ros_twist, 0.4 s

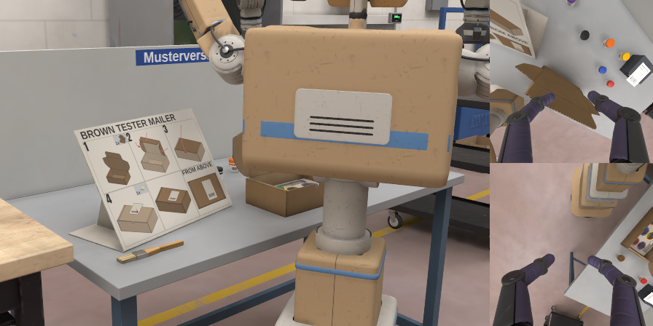R 328 -243 373, 0 0 -100, 0 100 0, 52, tips 0 -35 146, 0 34 146. L 374 342 342, 12 -2 -99, 98 16 12, 52, tips 0 34 146, 0 -34 146. Base. Camera -1296 -187 548, 92 30 -25, 32 -95 2

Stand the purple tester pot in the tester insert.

right_twist: {linear: {x: 0.001, y: 0.000, z: 0.000}, angular: {x: 0.00, y: 0.00, z: 0.00}}
right_gripper: {position: 0.052}
right_thumb: {thumb_x: 0.000, thumb_y: 0.000, thumb_z: 0.000}
right_index: {index_x: 0.000, index_y: 0.000, index_z: 0.000}
left_twist: {linear: {x: 0.027, y: 0.193, z: -0.117}, angular: {x: -0.07, y: 0.37, z: 0.23}}
left_gripper: {position: 0.052}
left_thumb: {thumb_x: 0.000, thumb_y: 0.000, thumb_z: 0.000}
left_index: {index_x: 0.000, index_y: 0.000, index_z: 0.000}
cmd_vel: {linear: {x: 0.000, y: 0.000}, angular: {z: 0.000}}
